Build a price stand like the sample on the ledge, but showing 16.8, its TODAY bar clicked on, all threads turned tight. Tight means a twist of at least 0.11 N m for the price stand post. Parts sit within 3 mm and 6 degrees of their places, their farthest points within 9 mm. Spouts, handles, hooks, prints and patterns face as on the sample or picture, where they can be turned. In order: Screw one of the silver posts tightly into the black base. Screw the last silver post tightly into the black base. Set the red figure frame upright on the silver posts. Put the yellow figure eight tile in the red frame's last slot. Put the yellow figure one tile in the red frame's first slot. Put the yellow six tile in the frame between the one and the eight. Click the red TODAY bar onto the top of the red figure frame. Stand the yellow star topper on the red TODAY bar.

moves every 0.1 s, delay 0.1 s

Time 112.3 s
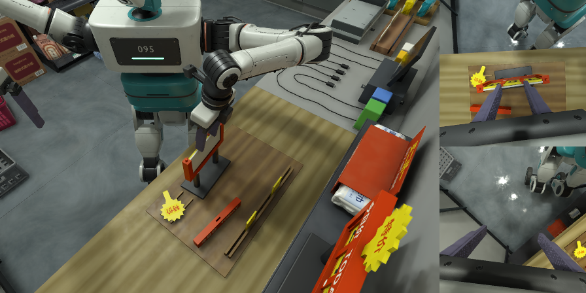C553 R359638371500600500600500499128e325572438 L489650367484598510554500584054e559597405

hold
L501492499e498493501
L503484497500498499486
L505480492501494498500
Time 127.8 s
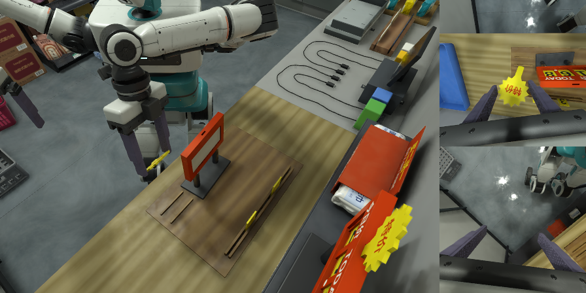C553 R359638371500600500600500500128e325571438 L463629338510595471548521585077e521572395

L539475544480494482500e511469542
L536479544481494484500
L532485542482494485500
L523501532487496489500
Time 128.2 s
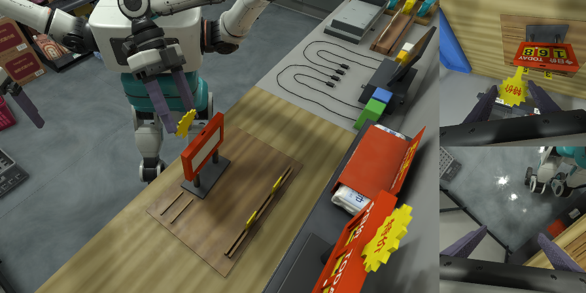C553 R359638372500600500600500499128e325572438 L480617357536575444548537580077e528559413

L514516522492497493500
L507522512496498496500
L503520505
L501512501
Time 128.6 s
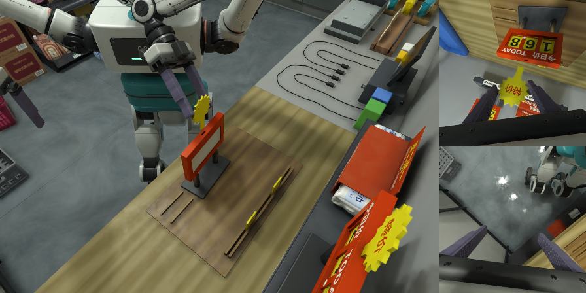C553 R359638371500600500600500499128e325572438 L487620367546560435549544575077e526555418

L500504500
L499501500
hold
hold
hold
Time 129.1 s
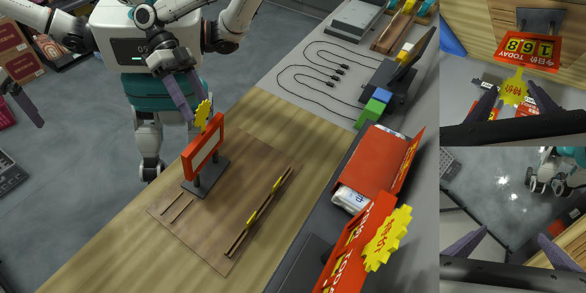C553 R359638371500600500600500499128e325572438 L487624367547560435549543576077e525555417

L500501501499500499500
L499502501499499498500
L499505501499499498500e490496500
L499508501
L500509501
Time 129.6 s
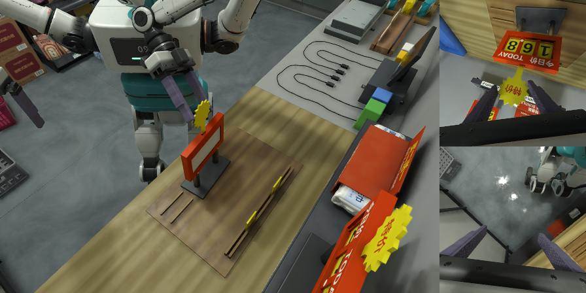C553 R359638371500600500600500499128e325572438 L487625367549558435549543576077e522554417

L500510500
L500510500
L500509500
L500507500
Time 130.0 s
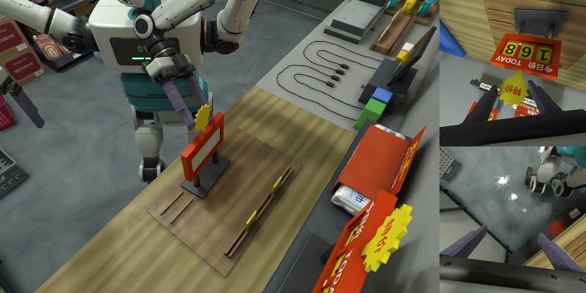C553 R359638371500600500600500499128e325571438 L487630368549558435549543575077e520555415

L500505500
L500503500
hold
hold
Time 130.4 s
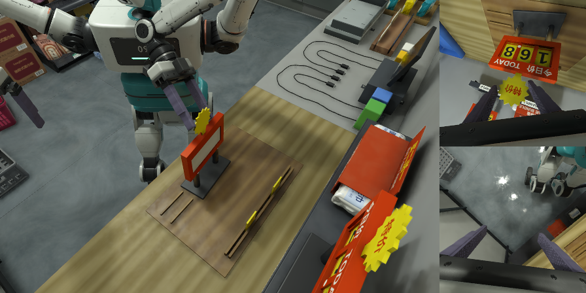C553 R359638371500600500600500499128e324571438 L487632368549558435549543575077e519555414

L500500500500500500513
hold
hold
hold
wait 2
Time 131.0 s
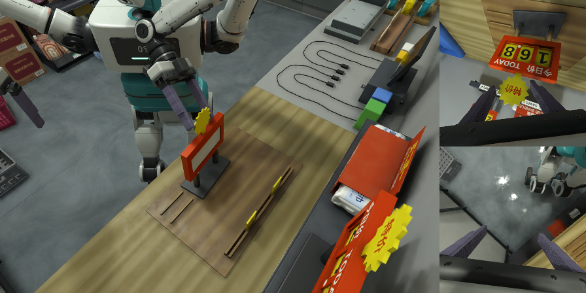C553 R359638371500600500600500499128e324572438 L487632368549558435550543575090e519555414

hold
hold
L496495505
L492490511
L492486513501500499500
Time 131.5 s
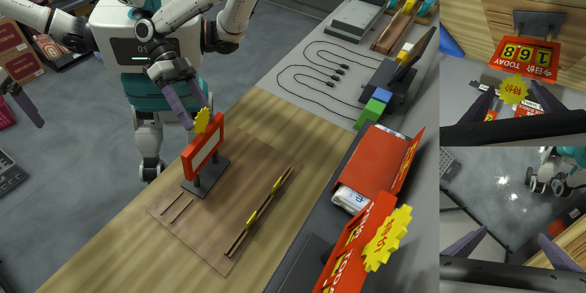C553 R359638371500600500600500499128e325572438 L487632368549558435549543575090e519555414

L497484510503498497539
L510487500506496494500
L522490490508494492500
L524493488505496494500
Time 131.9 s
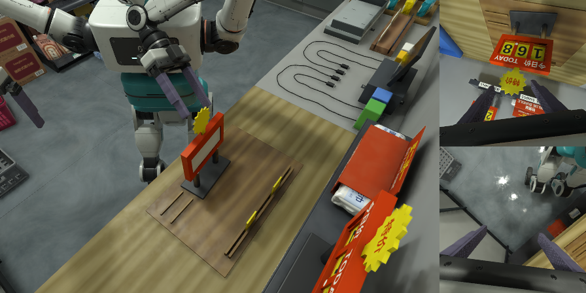C553 R359638372500600500600500499128e325571438 L486625372553559439549537579090e518554416

L519494491501499499500e517502505
L518492492496503504500
L519490490492505507500
L518490490493504506500
